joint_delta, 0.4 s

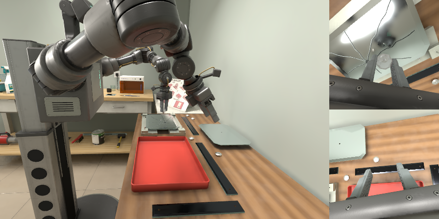R joints 119 48 -108 119 -72 -14 -20, 578 -310 204, 57 0 -82, 0 -100 -1, 54. L joints 112 21 -115 107 -68 15 123, 504 162 102, 0 0 -100, 78 62 0, 30. Torso joints 669. Base. Camera 293 -803 366, 21 94 -26, 98 -21 4

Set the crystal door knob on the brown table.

R500501500500500500499500 L504528436301489566326490
